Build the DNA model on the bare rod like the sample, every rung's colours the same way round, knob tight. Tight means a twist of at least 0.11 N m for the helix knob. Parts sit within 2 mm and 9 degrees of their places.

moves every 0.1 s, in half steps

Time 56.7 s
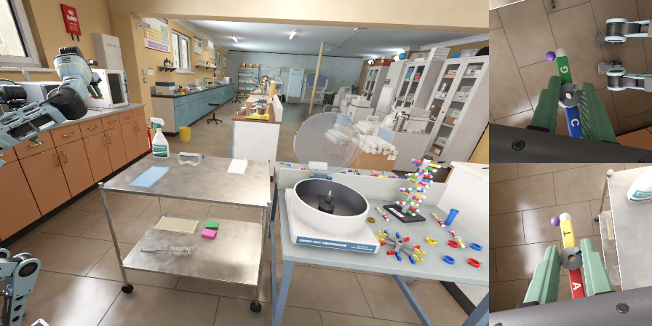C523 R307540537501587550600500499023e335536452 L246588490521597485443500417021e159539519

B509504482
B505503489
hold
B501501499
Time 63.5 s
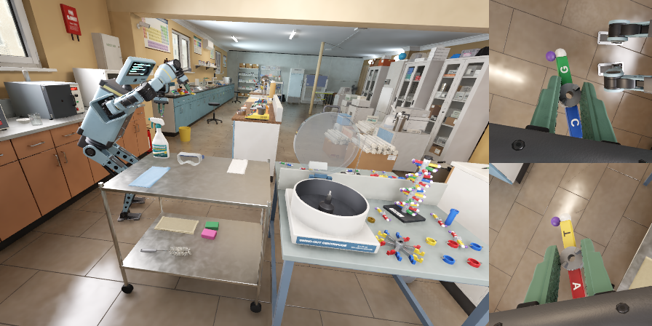C523 R395540677542586528556500417023e341536606 L322588701500597474400500500021e298539788

B511511492
B509510493
B508508495
B507506496
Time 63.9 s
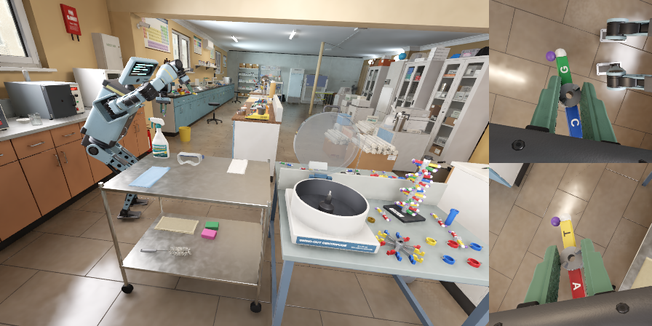C523 R398540679542586527554500416023e343536609 L326588704499597474400500502021e304539792

B505504497
B502503498
hold
B501501498
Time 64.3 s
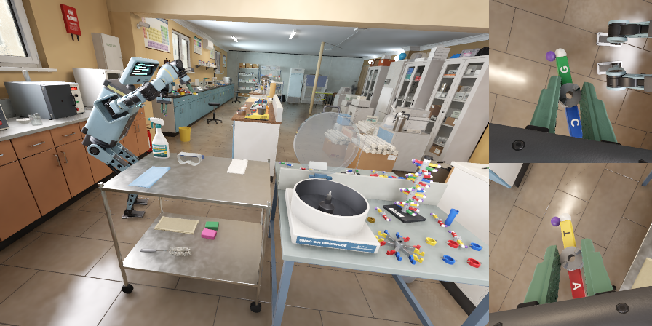C523 R399540680543587527554500416023e343536610 L327588705499597474400500502021e305539793

B504503495
B507506492
B510509490
B512511487
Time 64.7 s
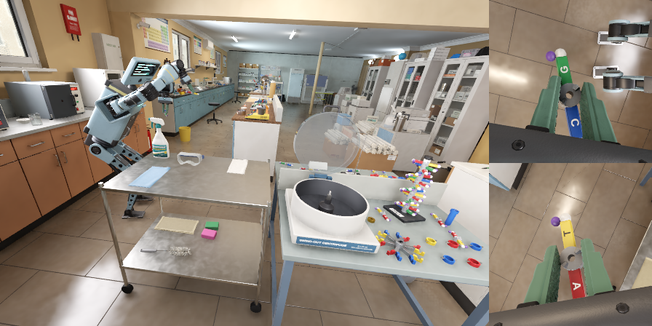C523 R401540679543586526551500414023e344536610 L330588706499597474400500505021e309539794

B514513483
B516515480
B519517478
B522519476
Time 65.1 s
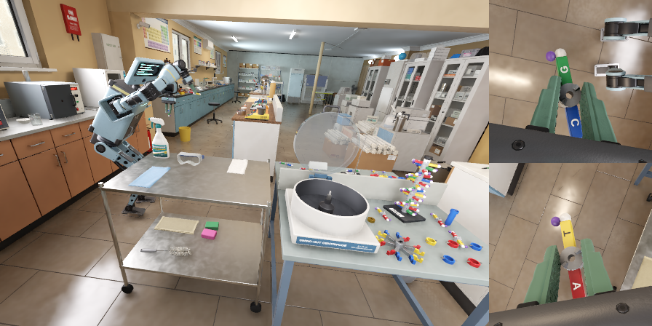C523 R406540677545586523546500411023e344536612 L337588709497597474401500511021e321539798

B524521473
B526523470
B528524467
B530526465
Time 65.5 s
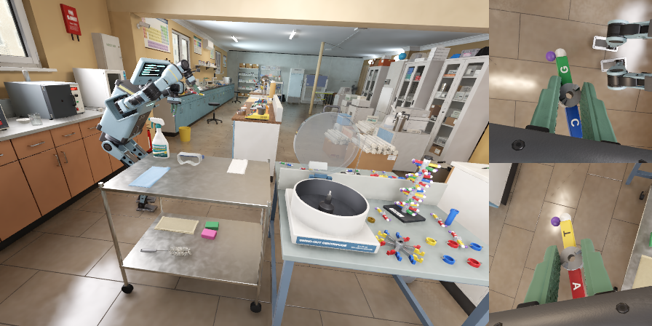C523 R414540673547586519538500407023e346536614 L348588712495597475402500520021e340539802

B532527464
B534529462
B536531459
B537532457
